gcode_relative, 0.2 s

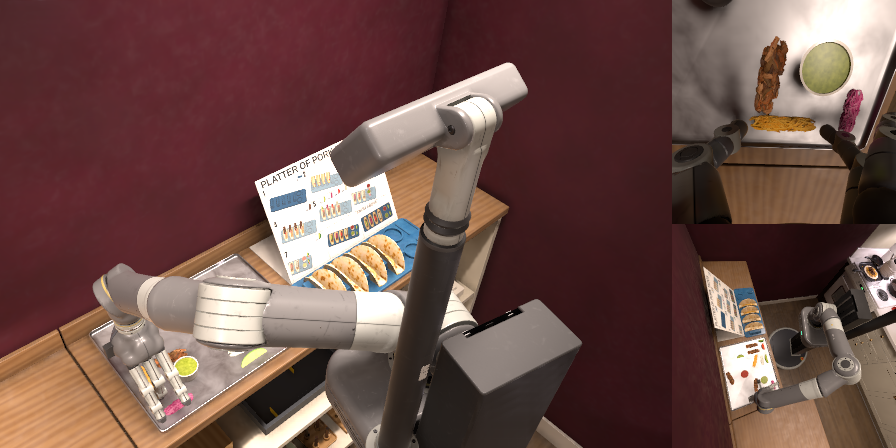R 432 468 917, -1 0 -100, -97 -24 1, 99, tips 0 -62 176, 30 123 159, 0 60 178, -30 125 157. Base. Camera -422 524 2083, 63 -39 -67, -48 -87 5

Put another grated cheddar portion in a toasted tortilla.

G91 G1 X0.2 Y-0.3 Z-8.7 A0.0 B0.0 C0.0 S99.5
